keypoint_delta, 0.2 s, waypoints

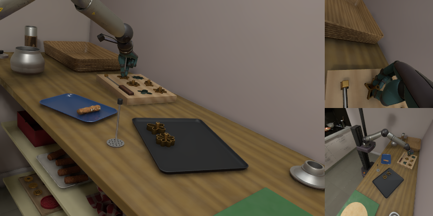R -124 360 1372, 3 100 8, 13 -8 99, 6, tips 15 35 124, 24 55 125, 6 56 126, -10 43 56, -22 42 51. Base. Camera 412, 5 34 94, 99 -15 0

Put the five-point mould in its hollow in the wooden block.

R500501500499500494501499506t500496500i500504500m500504500r500500499l500500500 B500500500
